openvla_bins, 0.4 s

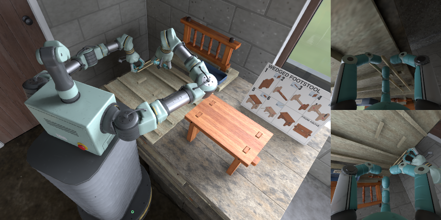R -21 -268 1153, -16 27 95, -64 -76 11, 22, tips 0 -19 133, 16 9 133, -17 10 133. L -205 -299 1468, 20 60 78, -70 -47 54, 22, tips 0 19 133, 17 -9 133, -16 -10 133. Base. Camera 1790, 2 -63 -78

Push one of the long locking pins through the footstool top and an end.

128 128 128 128 128 128 39 128 128 128 128 128 128 128 128 128 128 128 128 128 128 128 28 128 123 128 125 130 128 131 131 128 128 128 128
